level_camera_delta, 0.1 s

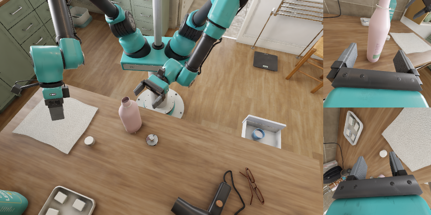R -379 546 309, -6 82 -57, -49 47 74, 58. L -70 610 416, -64 11 -76, -77 0 64, 94. Camera 913, 0 86 52, 100 0 0

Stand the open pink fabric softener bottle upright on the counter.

R500500500 L516483519500500500500
